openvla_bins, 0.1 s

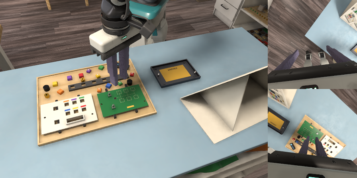R -45 -34 570, -3 65 76, -69 54 -48, 26. L 510 -468 840, -3 65 76, -41 68 -60, 128. Base. Camera 552, 3 -65 -76

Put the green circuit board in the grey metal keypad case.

127 131 128 129 118 117 53 128 128 128 128 128 128 255 128 128 128
